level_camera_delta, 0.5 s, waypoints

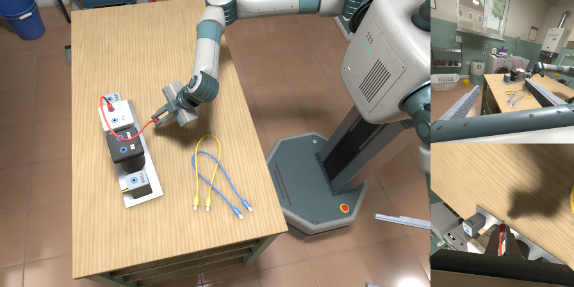R -164 894 580, -61 79 9, 47 45 -76, 14. L 356 654 112, -94 21 26, 19 -32 93, 128. Base. Camera 1802, 3 88 48, 100 -4 0

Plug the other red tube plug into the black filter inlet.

R456323413456486511486 L500500500500500500500 B500500500
